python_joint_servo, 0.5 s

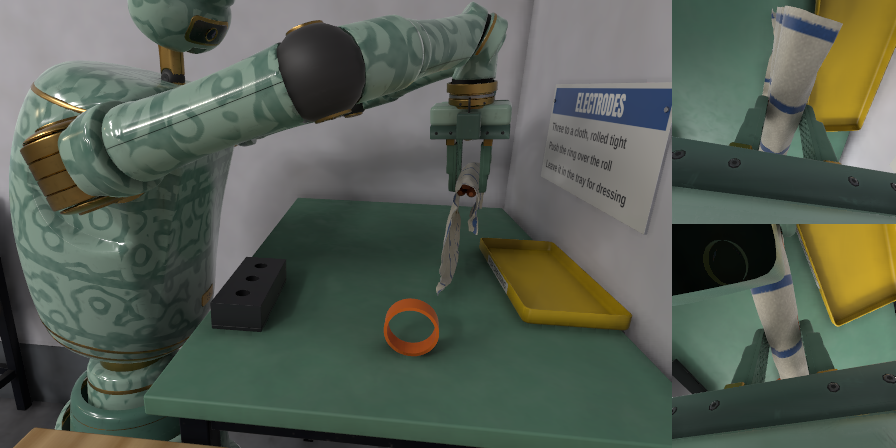R joints 126 14 -94 67 144 -113 15, 611 -64 1045, 9 9 -99, 96 -27 7, 34. L joints 119 2 -81 44 141 -125 -17, 637 25 1045, 4 -11 -99, 96 -27 7, 34. Torso joints 207. Base. Camera 446 -752 1184, -5 95 -30, 100 6 3
right.servo_j([2.197, 0.251, -1.641, 1.161, 2.518, -1.966, 0.267])
right.gripper.move(0.034)
left.servo_j([2.077, 0.027, -1.418, 0.774, 2.462, -2.187, -0.291])
left.gripper.move(0.034)
torso.move(0.207)
base.move(0.000, 0.000, 0.000)

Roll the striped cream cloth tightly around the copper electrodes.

right.servo_j([2.165, 0.303, -1.650, 1.331, 2.454, -1.884, 0.334])
right.gripper.move(0.024)
left.servo_j([2.025, 0.149, -1.431, 1.046, 2.419, -2.102, -0.196])
left.gripper.move(0.024)
